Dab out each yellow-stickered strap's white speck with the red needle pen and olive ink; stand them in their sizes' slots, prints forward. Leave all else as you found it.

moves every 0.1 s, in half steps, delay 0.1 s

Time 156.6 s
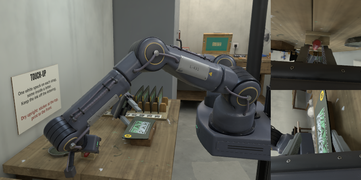C514 R501589484554531422461591509053e526534571 L464599444517558579402500521031e510519428

R503498500500500500460 L504496502500500500500
R501498502500500500460
R501498502500500500460
R504498502500500500466
hold
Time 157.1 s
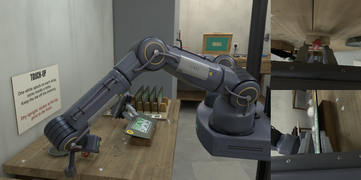C514 R501589484554531422461592509013e526534571 L464599444517558580402500521031e510519428

R501498502
R500498503500500503500 L502494499
R500480510502500509500 L501482494
R500454518504500515500 L499466486500500500539
R500426526505500522500 L498452478
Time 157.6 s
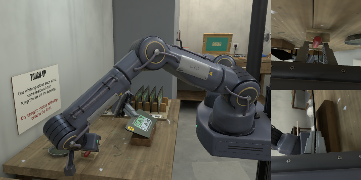C514 R501586486553533422458590510002e526532572 L464597443517558580402500521031e510518428

R501412533505500525500 L497442471
R501406546506500529500 L494438468e508490494
R500412557507498530500 L494440468
R502424574508498532500e559430542 L495452475
R502440587508500535500 L499468483
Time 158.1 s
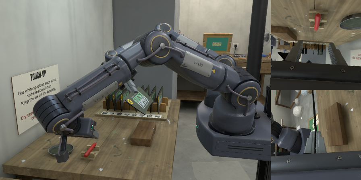C514 R501561500540553425434573516002e541505583 L462581434517558579402500521070e513514425

R499456597508500535500 L501484494
R499468602508498535500
R502474605508498535500
R500476607508498535500 L504498502
R500476607508498535500e566472536
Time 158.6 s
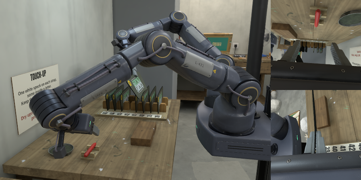C514 R500553525522567429415548519002e556494592 L461579433517558580402500521070e513514424

R500476604510500534500e565476532
R499474605510500534500
R500476607508498535500
R499486602508498535500
R498500595508500532500
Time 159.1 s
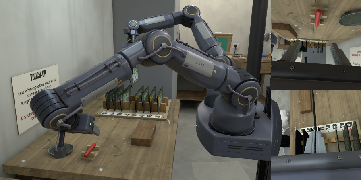C514 R499546553499576435404517521002e575487600 L462579433517558580402500521070e513514424

R499530574506500523500
R501558546504500515500
R501574523e495524525
R502576512
R503564503
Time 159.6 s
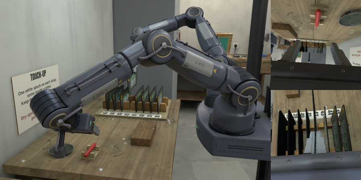C514 R499559568487578438402500522002e582488604 L462579433517558580402500521070e513514424

R503544500
R503522500
R501506502
hold
hold
hold
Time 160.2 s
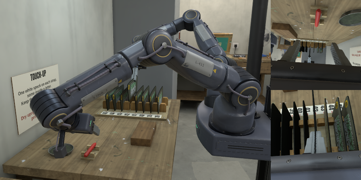C514 R499568568487578439402500522002e579491607 L462579433517558580402500521070e513514424

hold
R502498499
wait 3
R503512500
R503528500
R503538500
R502542499
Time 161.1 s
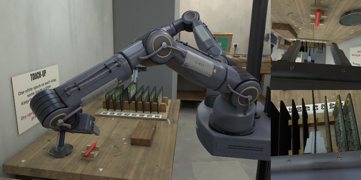C514 R499572568487578438402501522002e578493608 L462579433517558580402500521070e513514424

R504540499
R503532500501500502500
R503522500
R503514500500500500514
R503506500
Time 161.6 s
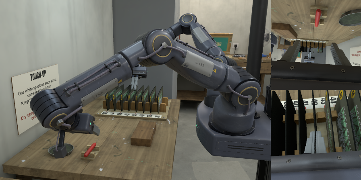C514 R499581568486578439402499521002e575496610 L462579433517558580402500521070e513514424

hold
hold
hold
hold
R503496500
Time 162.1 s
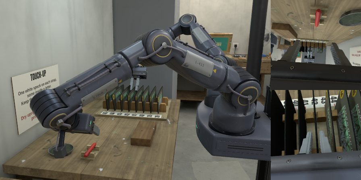C514 R499581568486578439402500521016e575497610 L462579433517558580402500521070e513514424

R503478500
R501454502500500500540e513486494
R504430507500500500540e521478491
R506416516500500500540
R506416523500500500540
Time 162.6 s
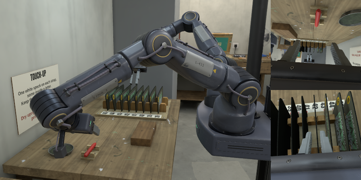C514 R499570569486578439402500522026e578493609 L462579433517558580402500521070e513514424

R509422529500500500537
R507438528
R507460518
R504480507
hold
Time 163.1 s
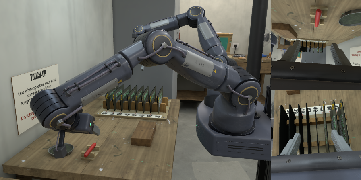C514 R501554575486578439402500522070e584487605 L462579433517558580402500521070e513514424

hold
hold
hold
hold
R503500500
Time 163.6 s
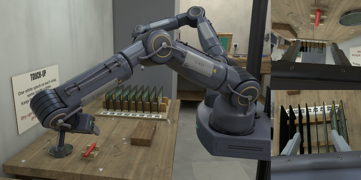C514 R500554575486578439402500522070e584487605 L462579433517558580402500521070e513514424

hold
hold
hold
hold
hold
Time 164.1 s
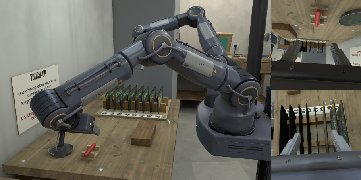C514 R501554575486578439402500522070e584487605 L462579433517558580402500521070e513514424

hold
hold
hold
hold
hold
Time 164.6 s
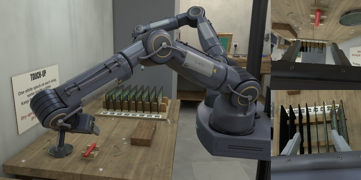C514 R501554575486578439402500522070e584487605 L462579433517558580402500521070e513514424

done
